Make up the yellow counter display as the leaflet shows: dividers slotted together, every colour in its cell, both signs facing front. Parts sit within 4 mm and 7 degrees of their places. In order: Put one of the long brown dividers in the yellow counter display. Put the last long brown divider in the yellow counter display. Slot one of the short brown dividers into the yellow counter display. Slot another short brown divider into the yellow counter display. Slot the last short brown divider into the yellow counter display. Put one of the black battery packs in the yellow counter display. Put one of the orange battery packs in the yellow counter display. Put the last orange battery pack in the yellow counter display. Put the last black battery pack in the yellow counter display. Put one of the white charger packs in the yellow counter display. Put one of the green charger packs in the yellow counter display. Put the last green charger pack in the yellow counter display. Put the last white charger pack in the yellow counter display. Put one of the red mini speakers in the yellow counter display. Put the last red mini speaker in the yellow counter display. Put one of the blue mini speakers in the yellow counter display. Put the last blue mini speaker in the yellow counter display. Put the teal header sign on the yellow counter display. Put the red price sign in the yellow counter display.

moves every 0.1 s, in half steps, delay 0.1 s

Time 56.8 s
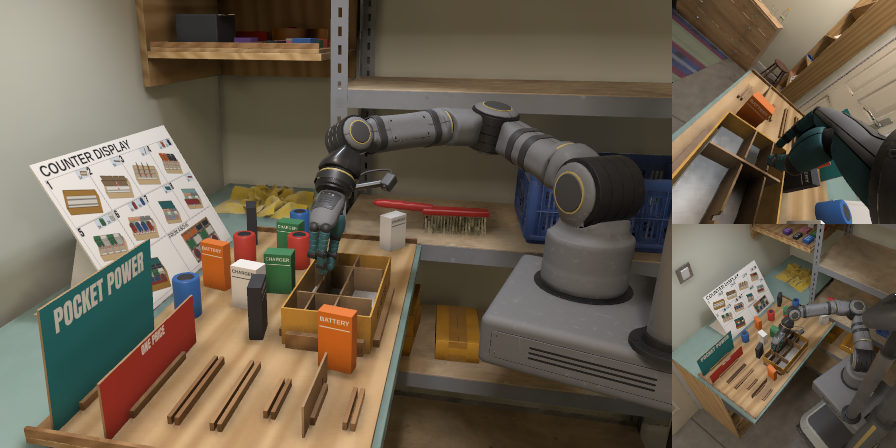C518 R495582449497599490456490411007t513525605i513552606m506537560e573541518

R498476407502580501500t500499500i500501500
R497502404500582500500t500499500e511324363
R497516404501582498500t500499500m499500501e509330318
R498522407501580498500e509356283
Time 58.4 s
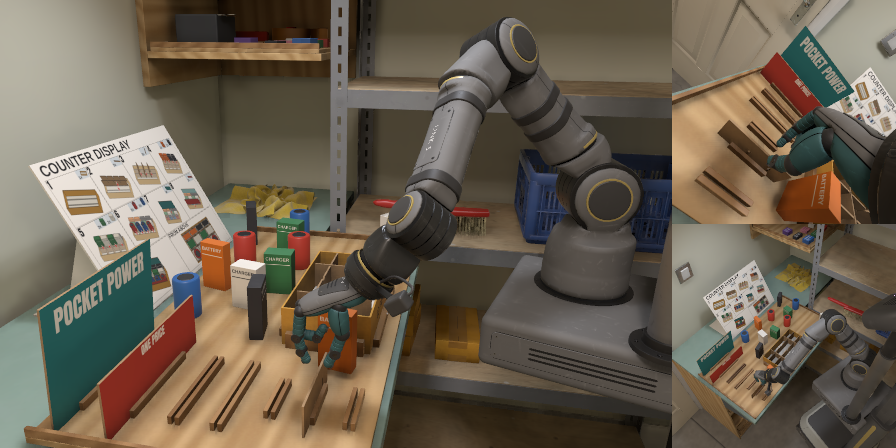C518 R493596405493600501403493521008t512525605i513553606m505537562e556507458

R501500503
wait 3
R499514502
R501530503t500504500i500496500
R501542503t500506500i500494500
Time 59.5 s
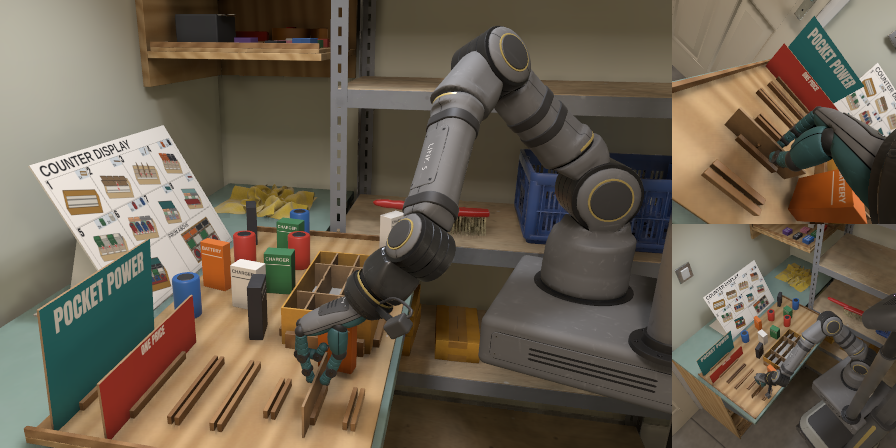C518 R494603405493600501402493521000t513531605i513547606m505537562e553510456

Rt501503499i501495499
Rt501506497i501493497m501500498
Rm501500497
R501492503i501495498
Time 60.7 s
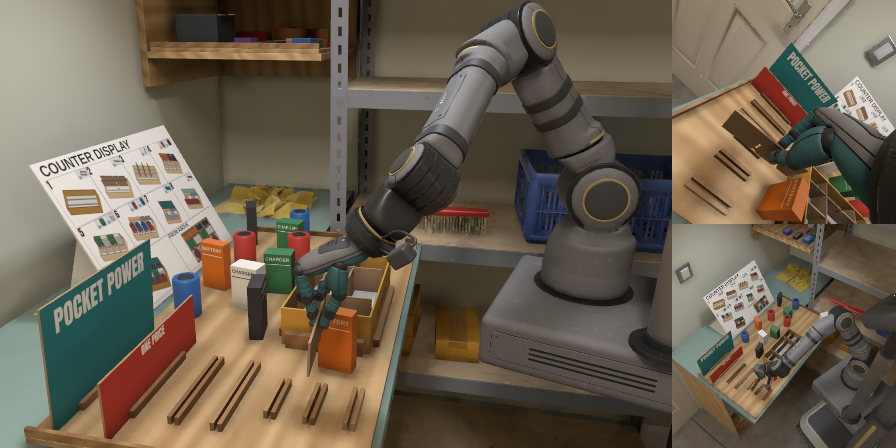C518 R493579406493600501402493519000t513531605i514542605m506537556e565500461

R511452588501438498500
R510488594500432500500e588474524
R507512602500430500500e544498572
R504520609499426502500e506534643
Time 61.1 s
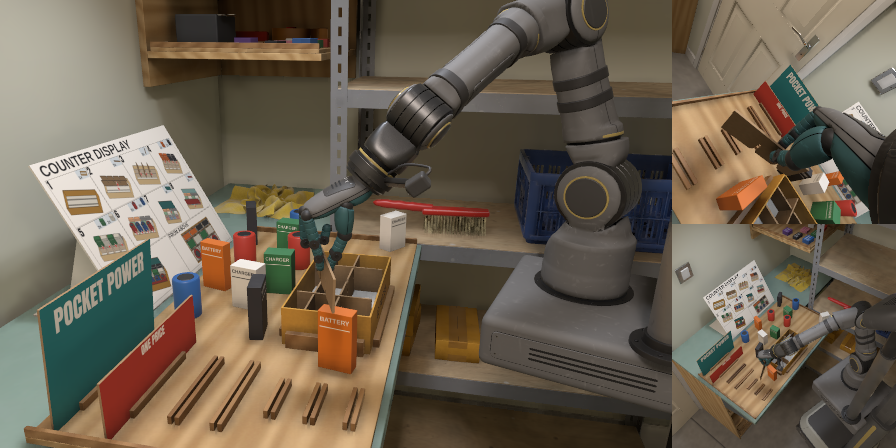C518 R495568418494600499401494487000t513531605i514542605m506537556e583493466

R506522614499422502500
R508522615499420502500
R510524614499420502500
R508528613500420500500
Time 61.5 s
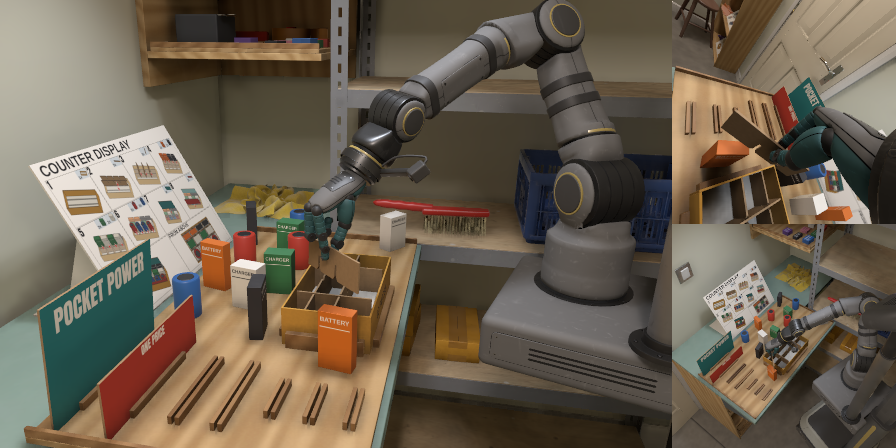C518 R496572436494600497415493447000t513531605i514543605m506537556e583502493

R509528612500418500500
R509532612501420498500
R509538607501422498500
R510546596501430498500
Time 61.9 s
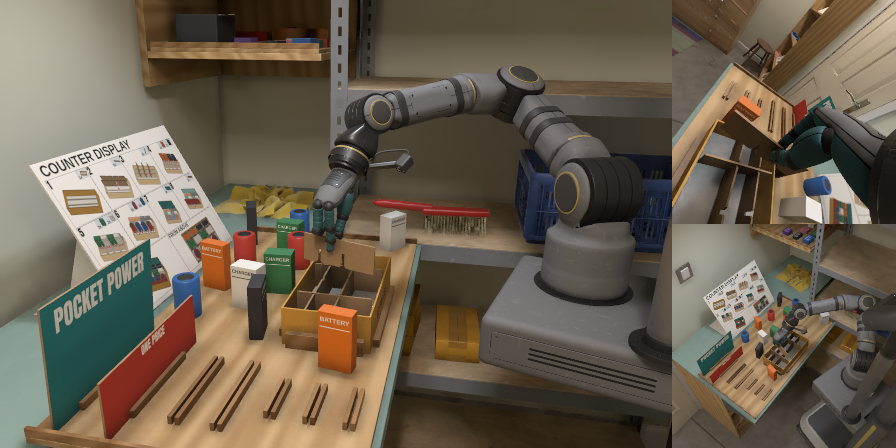C518 R497575452495600494442493419000t513531605i514543605m506537556e581528517

R507548569501448498500
R504546539501470498500
R502532514
hold
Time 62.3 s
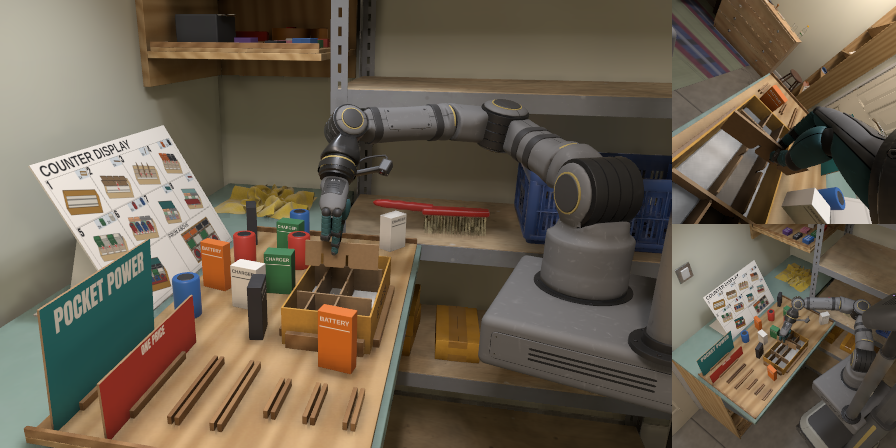C518 R499582467497600493475492403000t513531605i514543605m506537556e577541520

hold
hold
hold
hold
hold
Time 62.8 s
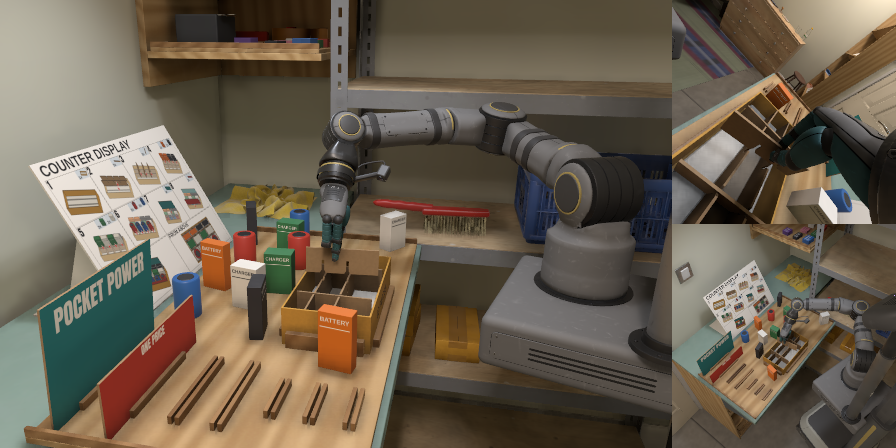C518 R499586468498600493478493403000t513531605i514543605m506537556e577542520

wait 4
R498502499503508499500
R499508497503516497500
R500516496505520498500
R500524496503516499500e509500504
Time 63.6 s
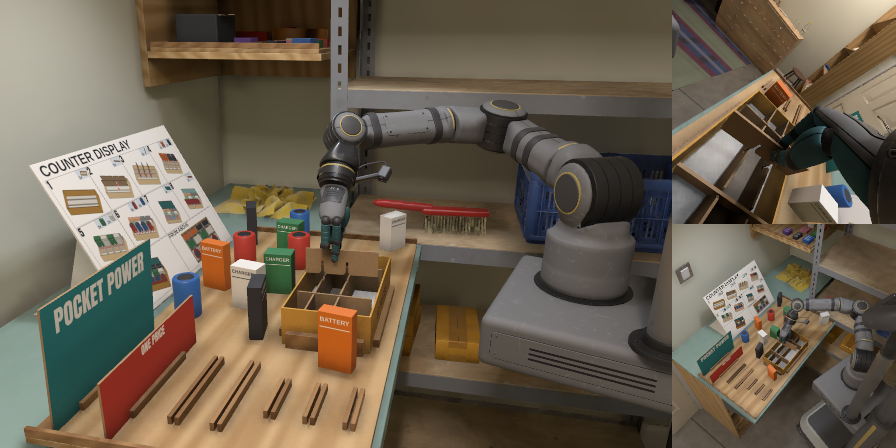C518 R499586468499600494475494403000t513531605i514543605m506537556e577541520

R499532497502510501500t502508498i500497499m500500499e505510504
R500538500
R500542500
R500542500
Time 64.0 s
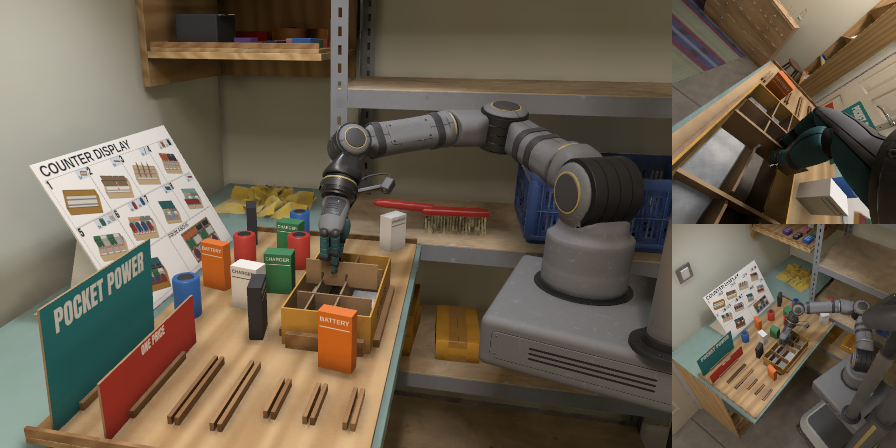C518 R499592467499600496468496405000t513532605i514543605m506537556e578541521

R500540500
R500534500
R500524500
hold
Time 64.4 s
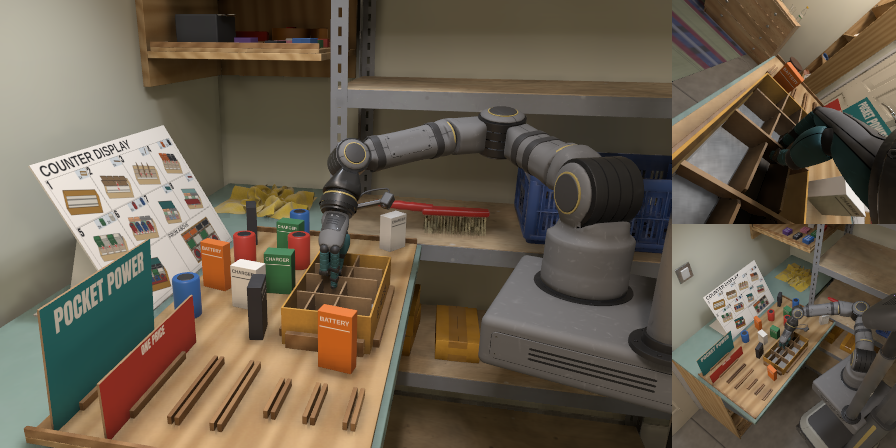C518 R498598467499600496468496405000t513532605i514543605m506537555e578544521

hold
hold
hold
hold
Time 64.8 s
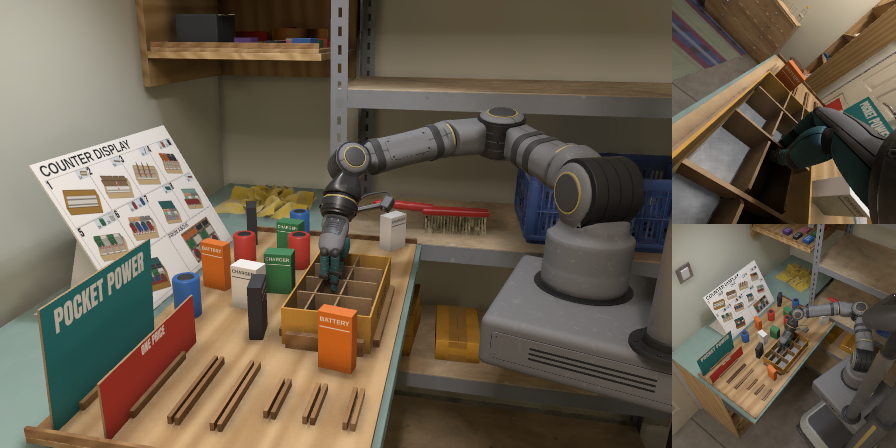C518 R499599467499600496468496405000t513532605i514543605m506537555e578544521

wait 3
Rt501504499i500498500
R499498502t499500500i500501500
Rt500499500
R499496502t500498500i500501500
R500486500t501497500i500502500
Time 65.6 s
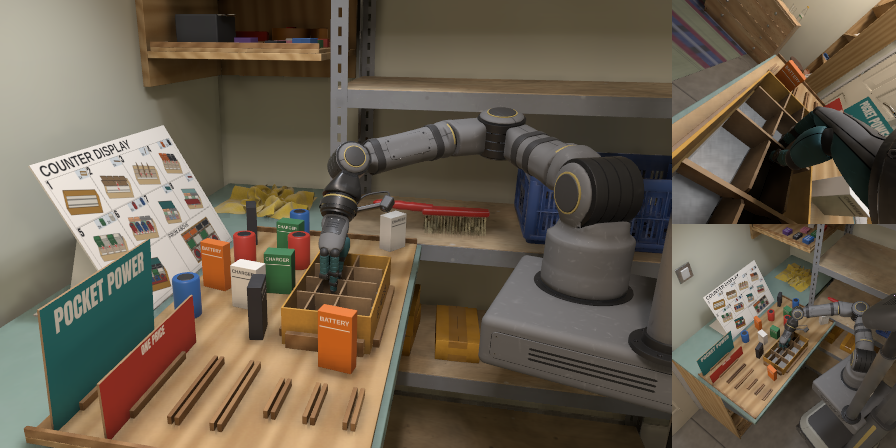C518 R498599467499600496468496405000t512531605i514545606m506537555e578544521

R500468500t500497500i499503500
R498436499t500494500i499508500m500500503
R490410493502496501500t500496500i499507500m500500504e491470490
R463400479504488506500t500498500m500500504
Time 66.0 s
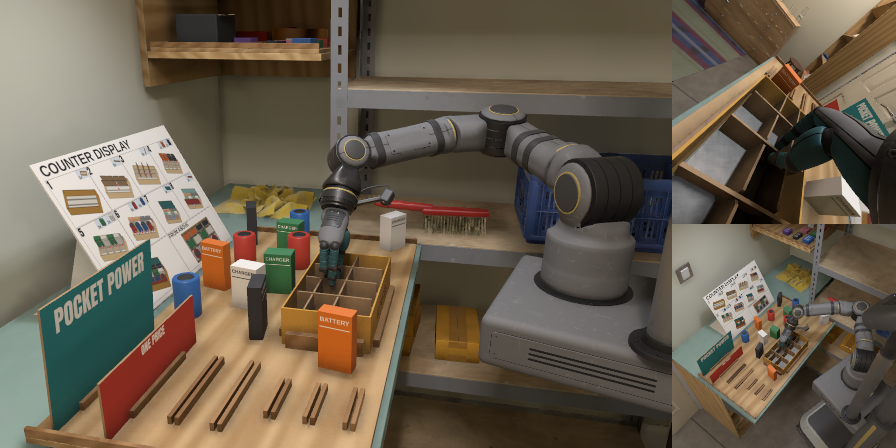C518 R498595467499600496468496405002t513527605i513548606m506537556e578542521

R434410462506480511500i500502500m500500504
R404444444507472518500m500500502
R389480435508468521500t500499500i500501500m500500502
R385508433509466524500t500494500i500507500
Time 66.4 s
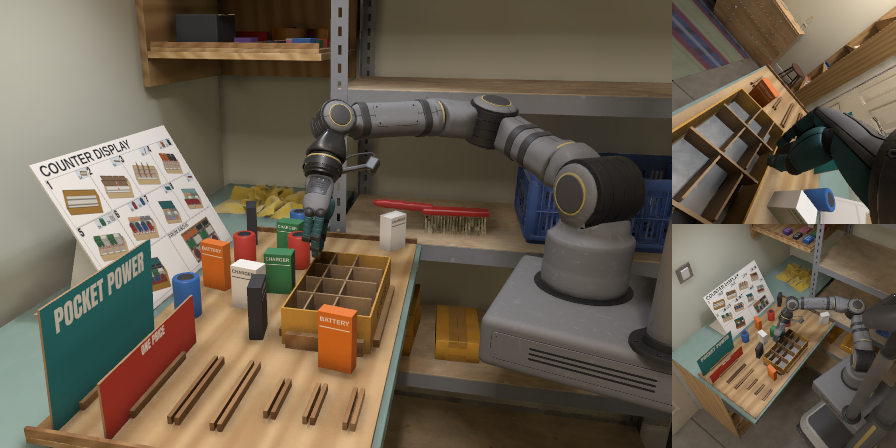C518 R490580462494600499477497403007t513525605i513553606m506537561e569538515

R394522439507468523500t500488500i500512500
R420526453505476518500t500484500i500516500
R450526471503484512500t500482500i500518500
R475520487t500485499i500515499
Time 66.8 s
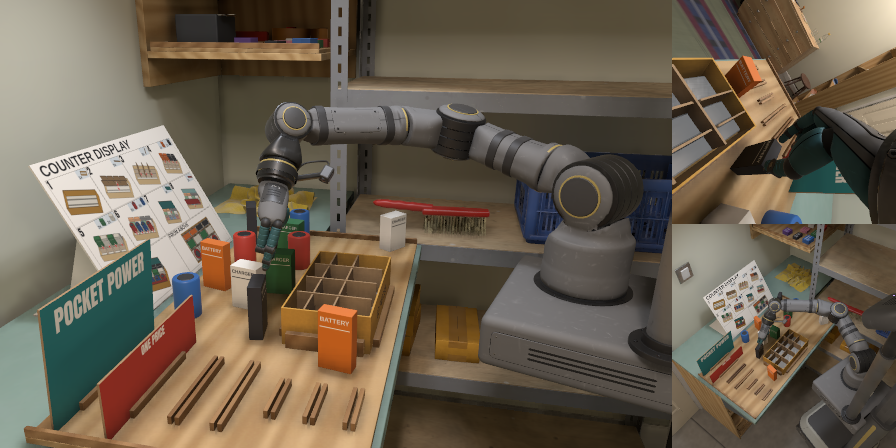C518 R472582452482598500495499400022t513515605i513564606m506537562e552541503

hold
Ri500504500
Rt500498500
hold
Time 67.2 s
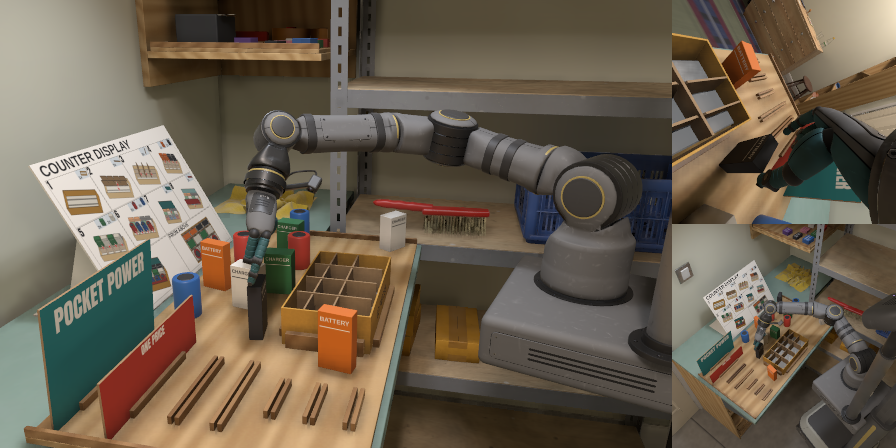C518 R468584450480598500499500400044t513501604i513579605m506537562e549543500

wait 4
R501512503
R501528503t500502500i500498500
R501540503500502500500t500505500i500496500e503522508
R502542501e503522508
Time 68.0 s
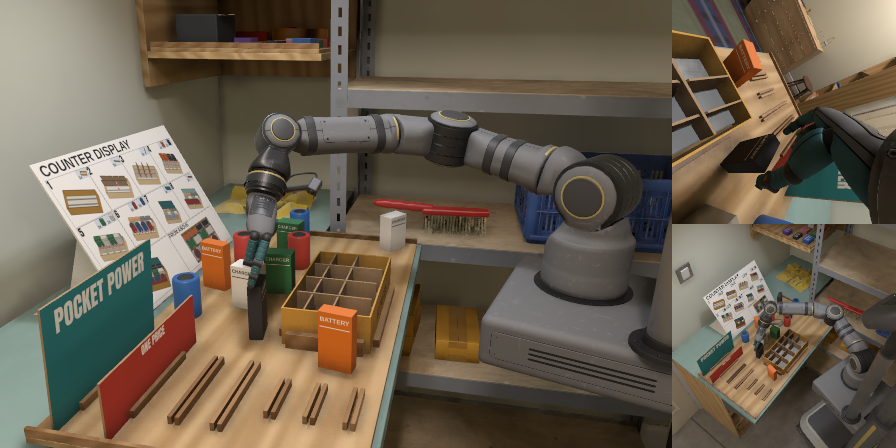C518 R468586450479598500499500400045t513500605i513579606m506537562e550543501

R502528501t500504500i500496500e503520508
R502516501t500504500i500496500e503508503
R500504500i500496500e502502501
Rt500503500i500496500e502502501
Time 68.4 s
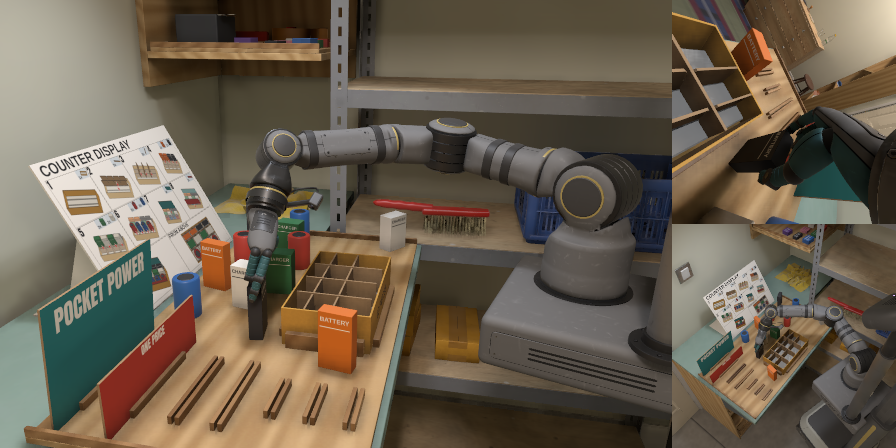C518 R469592450479598501498500400038t513505604i513574606m506537562e550547502

Rt500503500i500496500
Rt500503500i500496500
Rt500504500i500501500
Rt500502500i500497500
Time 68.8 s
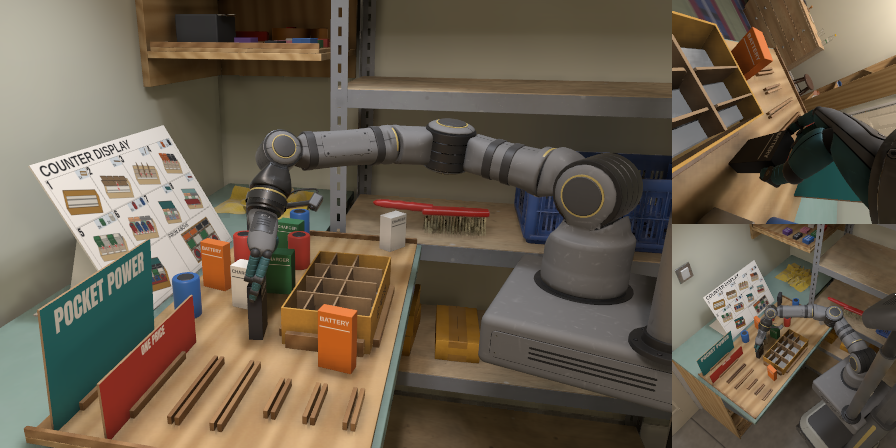C518 R468592450479598501498500400032t512508604i513570606m506537562e550547502

R501492503t501506500i501493500m500500498
R501478503t501510499i501488499m500500497
R507452510499502502500
R517424525499504502500t500512499i500488499m500500497
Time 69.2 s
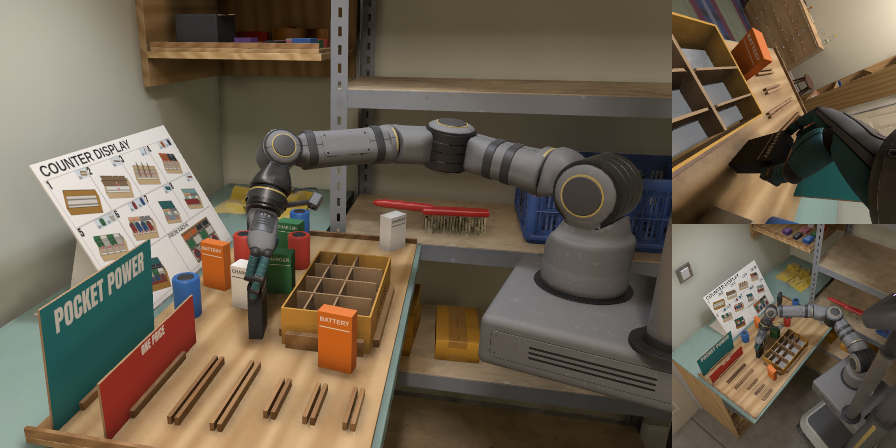C518 R468591450479598501498500400031t513509605i513569606m506537560e550546502

R534410550500506500500
R552416580500510500500m500500497
R566430602500512500500t501512499e580470560
R573442616500514500500e590480562
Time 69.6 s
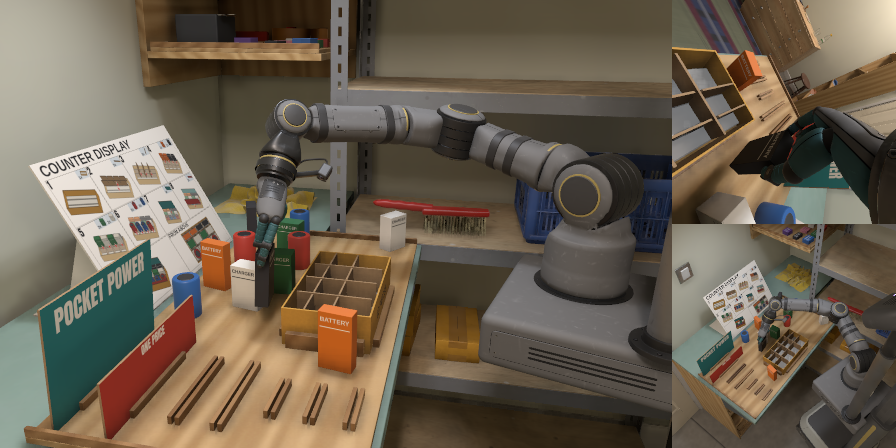C518 R471580455479598501495500400030t512510605i513568606m506537558e555540506

R578448620500516500500m500500498
R579452623499516497500
R575470617499516497500
R567498605499514497500m500501498
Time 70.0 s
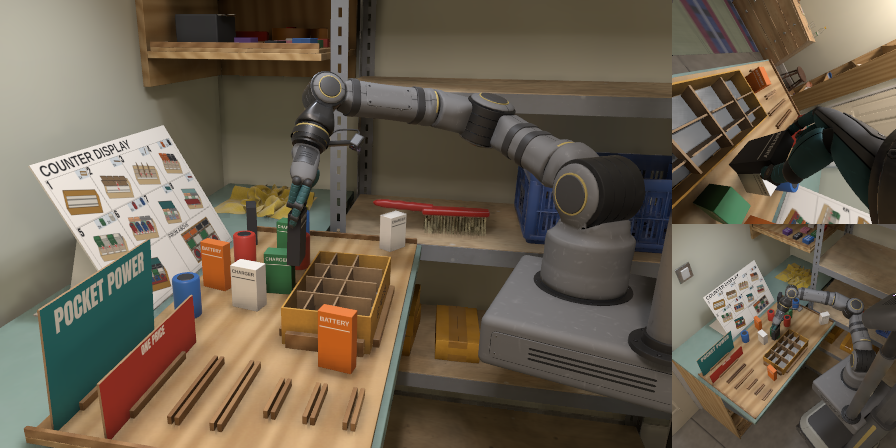C518 R485570476478598503486500401030t513510605i512568606m506537555e571537516

R552524580
R531538549e538524519
R514534522500502500500
R504522506
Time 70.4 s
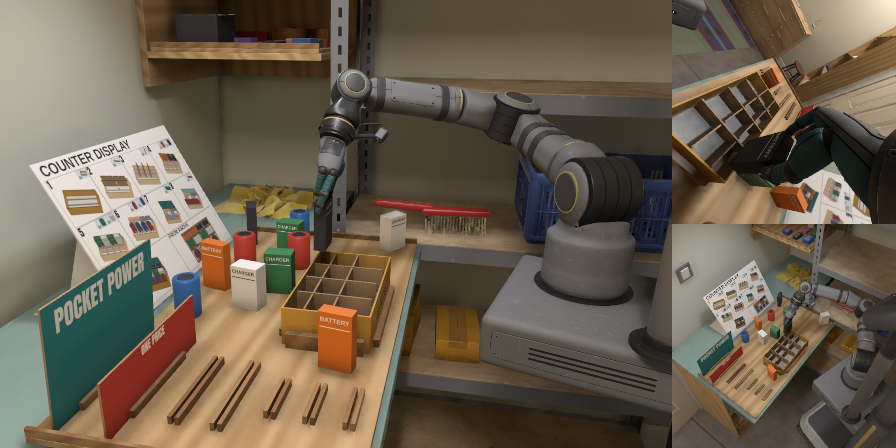C518 R494571491479598504480500402031t513510605i512568606m506538553e583538521

hold
hold
R500500500501500498500
hold
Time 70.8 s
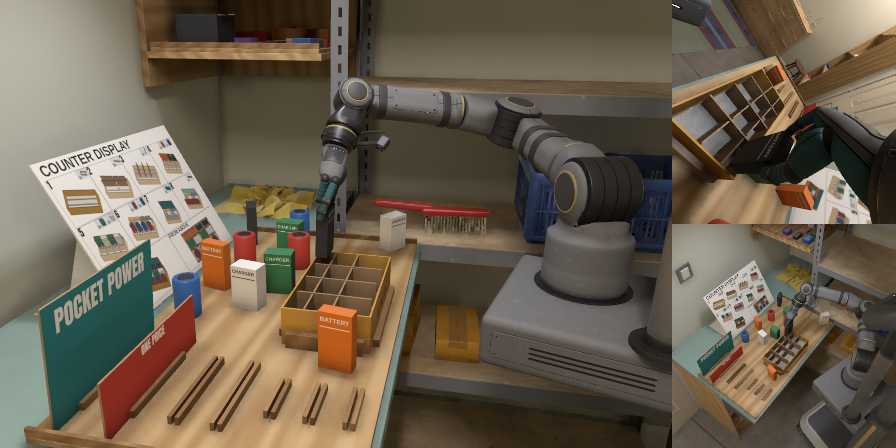C518 R494574491479598504479500402031t513510605i512568606m506538553e584539522

hold
Rt499512499
hold
hold
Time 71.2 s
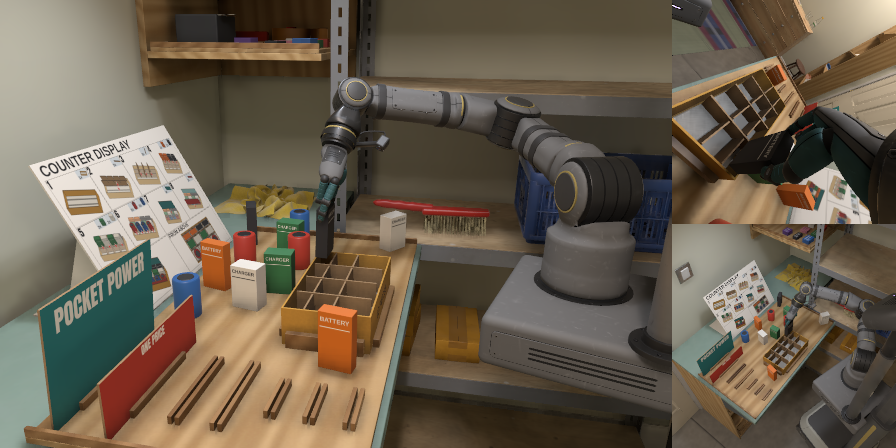C518 R494574491480598504479500402031t513510605i512568606m506538553e583539522

hold
hold
hold
hold
R501504498499500497500
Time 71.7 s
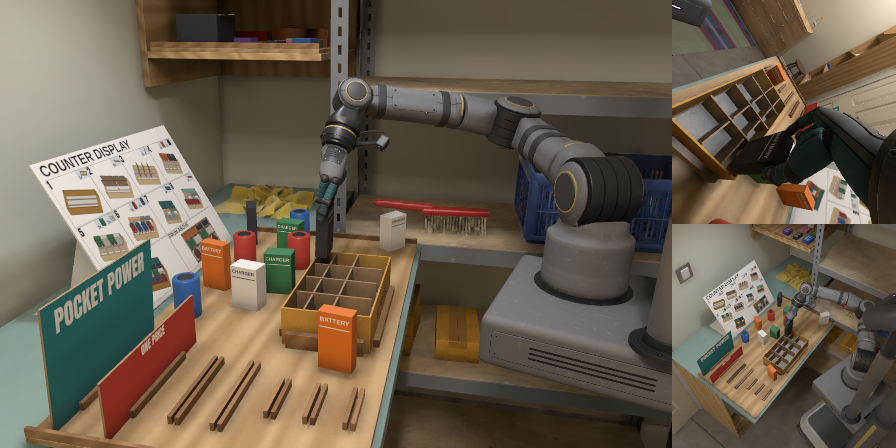C518 R494574491480598504479500402031t511510605i512568606m506538553e583539522

R501510498498500495500
R501526498
R500540500
R500550500499500497500
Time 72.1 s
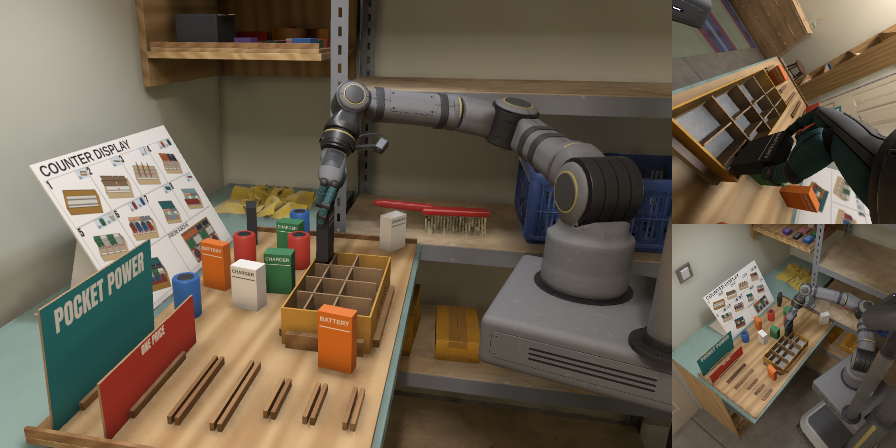C518 R495577491482598504479500402031t511510605i512568606m506538553e583540522

R500552500t501511499
R501546498
R501536498
R500522500
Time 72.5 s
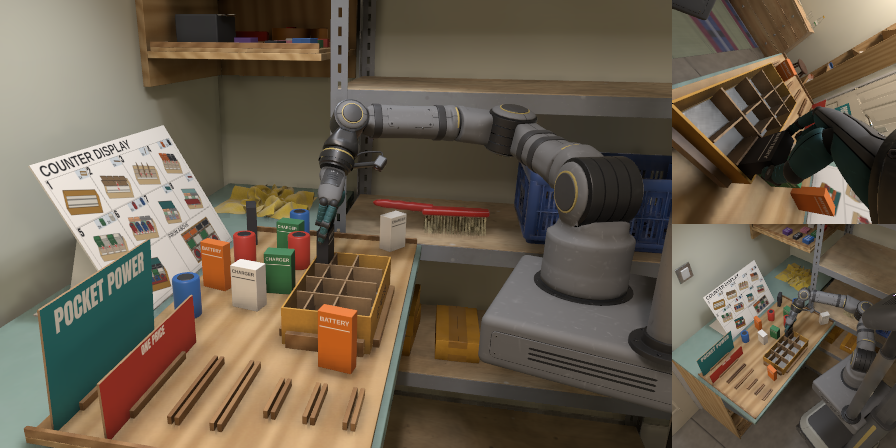C518 R495585491483599503479500402031t512510605i512568606m506538553e583543522

R500512500
hold
R500502500
hold
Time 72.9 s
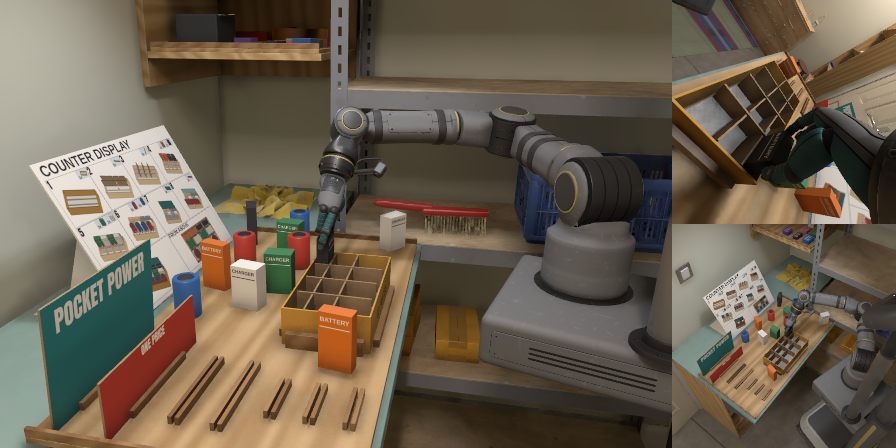C518 R495587491483598503479500402031t512510605i512568606m506538553e583544523

hold
Rt501506500i501494500
Rt501500500i501500500
R502498501t500499500i500501500
R500496500t500498500i500501500
R500482500t500498500i500502500
R497464501500504500500t500497500i500503500
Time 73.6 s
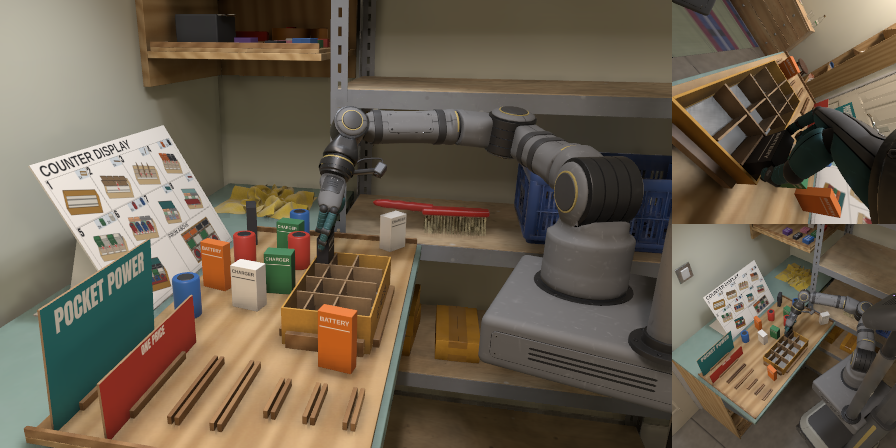C518 R495587491483599503479500402033t512508605i513570606m506538553e583544523

R486438502499516497500t501495500i500506500m500499503e493474492
R469420501498532495500i500504500m500499506e484462486
R449430501496550489500m500499506
R434452501494566489500m500500505
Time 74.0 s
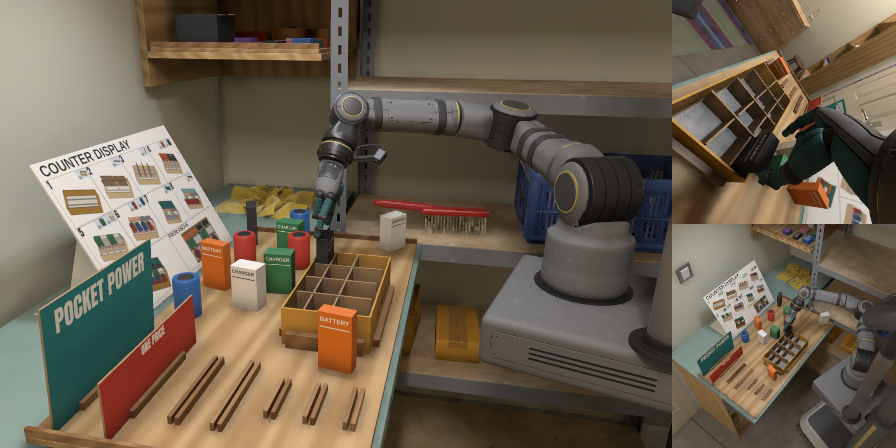C518 R493579491485599504472500404040t512504605i513575606m506537556e582540522

R427480502492574488500m500500504
R421498504490578487500t500497500i500503500
R421510504488580488500
R421516506487580490500
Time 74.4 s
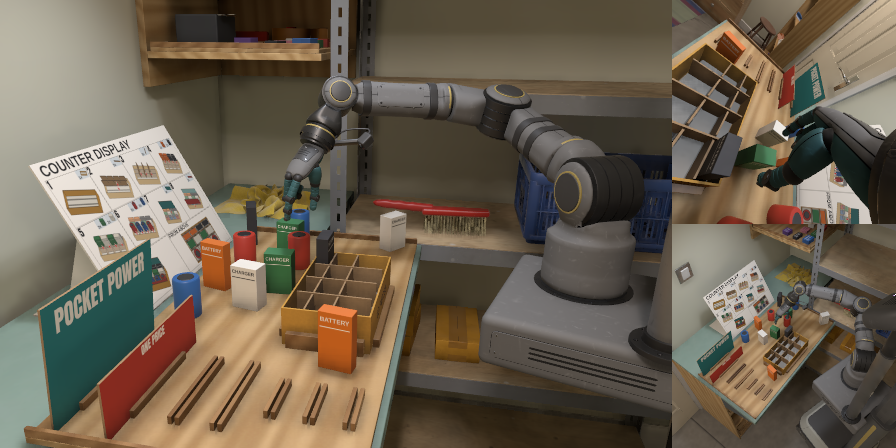C518 R482574491494600504438500422042t513502605i513576606m506536562e576533517

R421518504486580492500e460478467
R423520505487580494500e456480465
R423520505486580496500
R423520505486580498500
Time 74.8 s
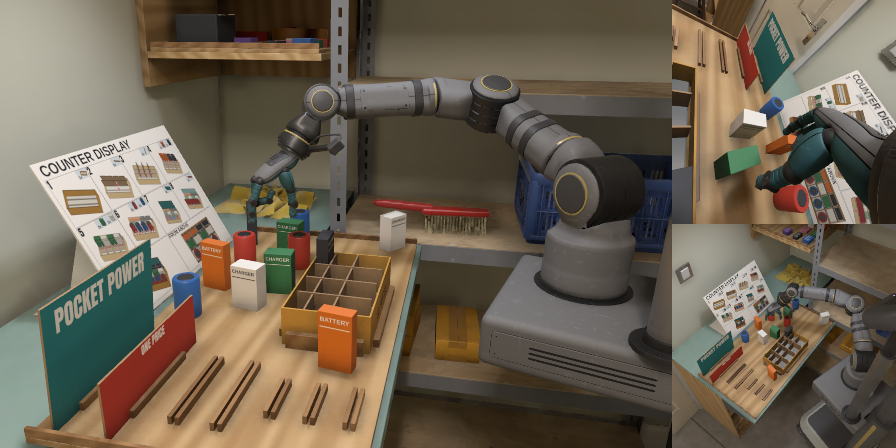C518 R469577491501600498410500457045t512500605i513578606m506536562e569529512

R423520505483580499500
R422520507484580502500
R425518506483580503500
R427520507485578504500
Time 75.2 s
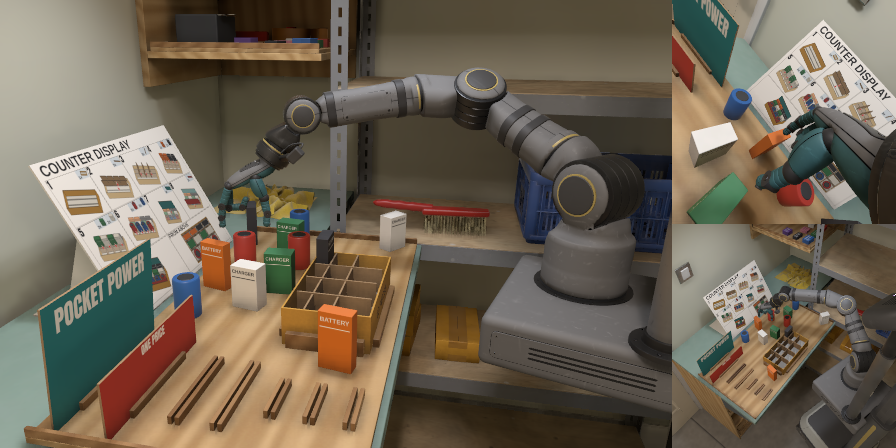C518 R456580492500599488400500501045t512500605i513578606m506537562e560526504

R439520504489566506500
R455522504491550505500
R474518504496530505500
hold
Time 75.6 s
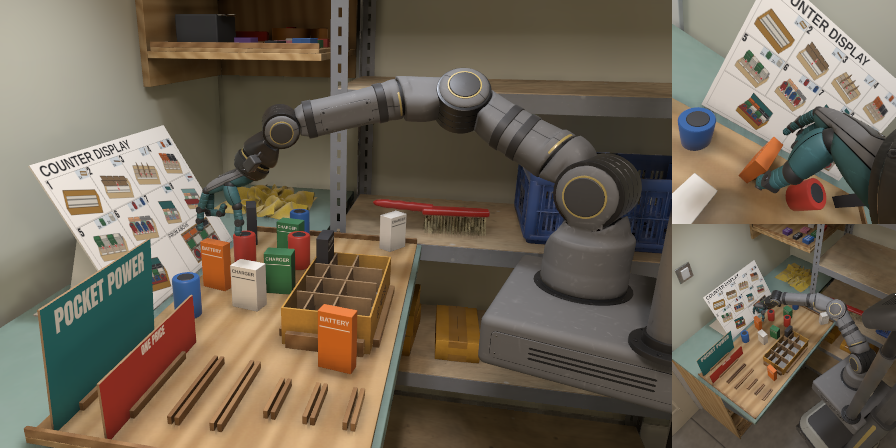C518 R445583492492598481408500539045t512500605i513578606m506537562e552526494

hold
R500500500
hold
hold
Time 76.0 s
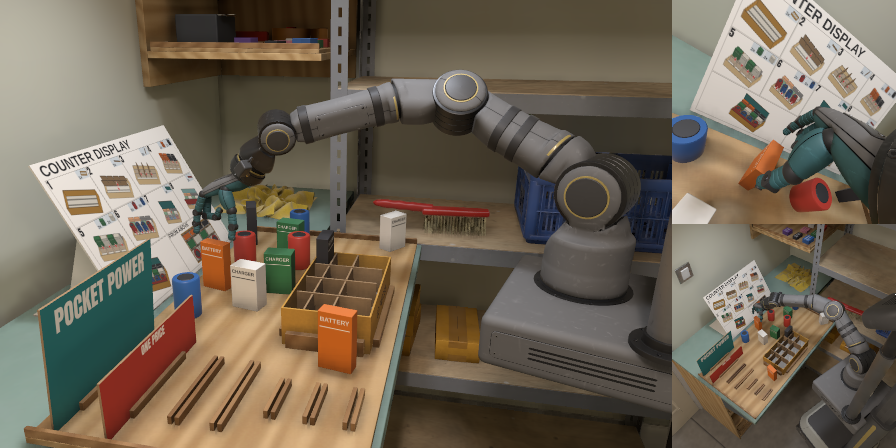C518 R444584492490598481411499545045t512500605i513578606m506537562e551527493

hold
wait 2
R502514501
R501528503501500498500t500502500
R503542503t500504500i500497500e495518506
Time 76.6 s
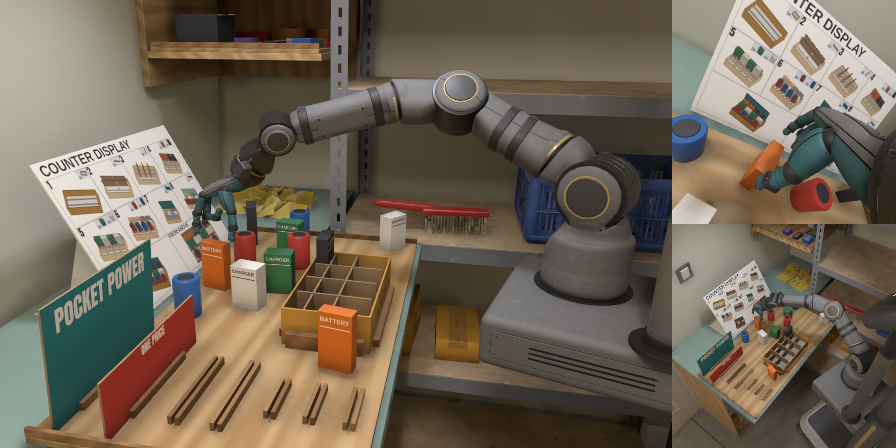C518 R444585492490598481411499545045t512500605i513578606m506537562e551527493

R501542503t500504500
R504530502t500504500
R502516501t500504500i500498500
Rt500504500i500498500
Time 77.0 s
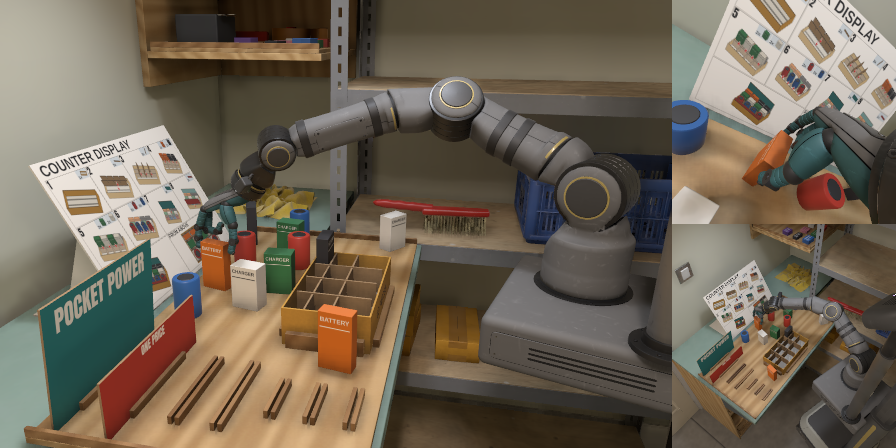C518 R444592493491598482411500545039t513504605i513576606m506537562e550529493

Ri500498500
Rt500503500i500498500
Rt500503500i500498500
Rt500503500i500498500
Rt500499500i500497500
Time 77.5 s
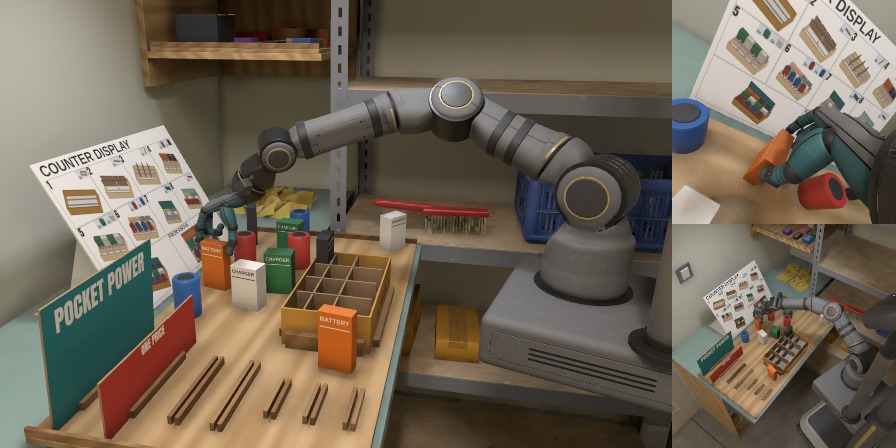C518 R444592493491598482411500545034t512508605i513573606m506537562e550529493

hold
Ri500498500
Ri500497500
hold
Ri500496500
Rt500504500i500498500
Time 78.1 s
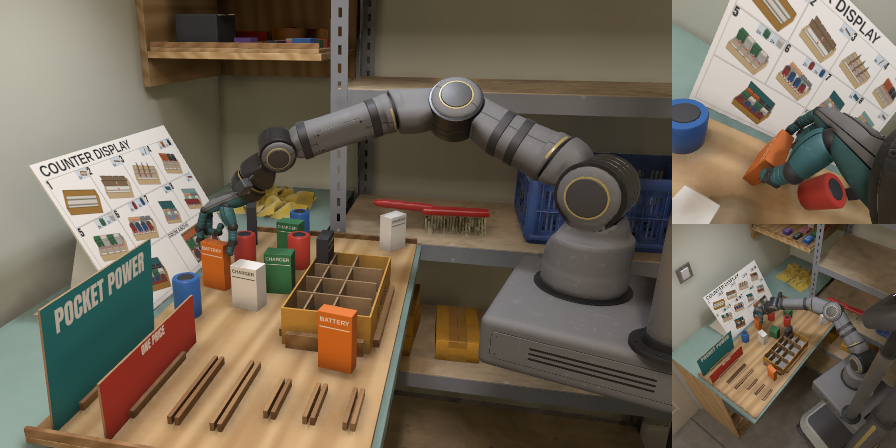C518 R444592493491598482411500545033t512507605i513569606m506537562e550529493

Rt501508500i501494499m500500498
Rt501512499i501491498m500500497
Ri501491499
Rt501512499i501489499m500500497
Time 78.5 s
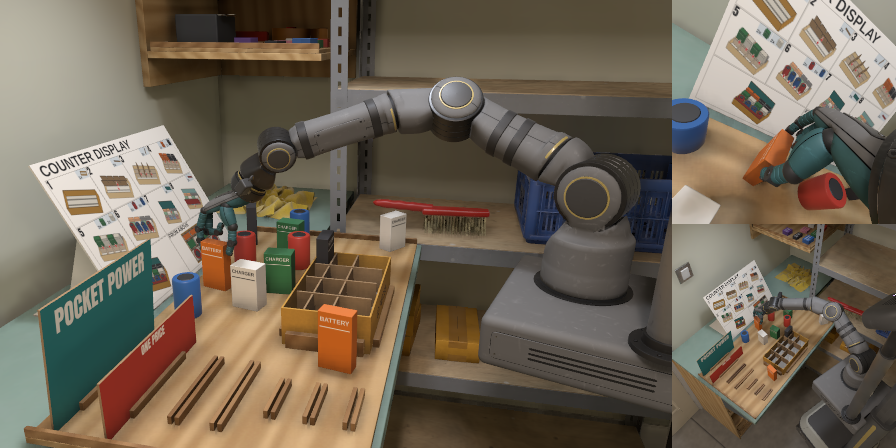C518 R444592493491598482411500545031t513509605i513568605m506537560e550529493

hold
R502492501i500488499m500500497
R502476501
R505452498500496500500
R515416491500484500500m500500498
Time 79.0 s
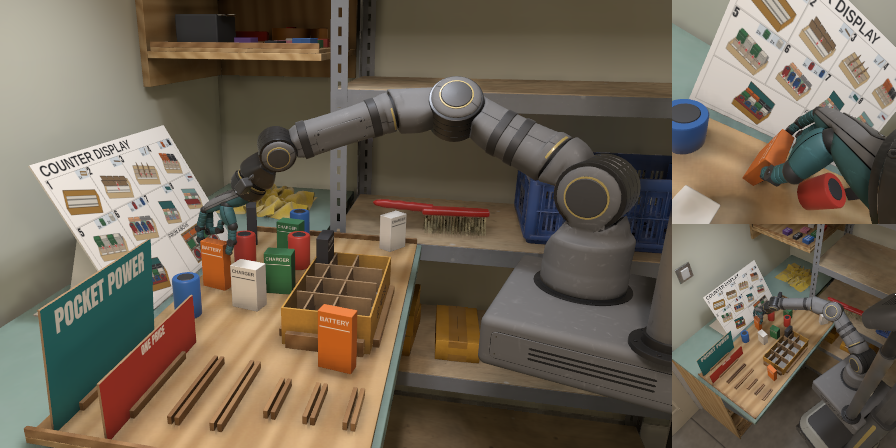C518 R444591493491598482411500545030t513509604i513568605m506537556e550529493

R528392482498468499500
R544392471498446499500
R557414462498430499500t500512499m500501498e549490548
R566442455500418500500e545508555
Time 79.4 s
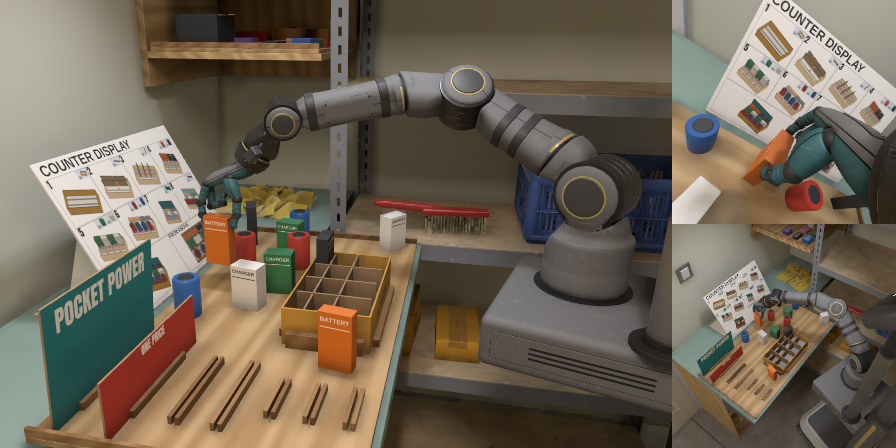C518 R447579491493598481407500535030t513509604i512568605m506537555e555524496

R570460452499414502500
R571472453497414501500
R571480453498414499500
R570484450498412499500
